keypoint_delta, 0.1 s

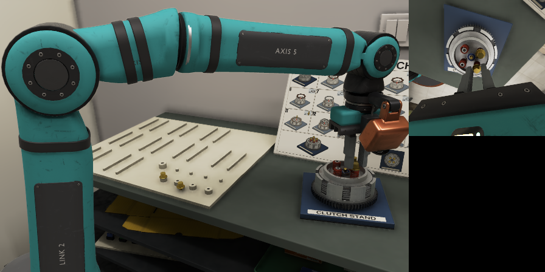R 300 346 673, -1 100 0, 99 1 17, 20. Camera 1312, -2 37 93, 100 6 0

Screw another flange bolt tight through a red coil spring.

R498499500515501478490501524
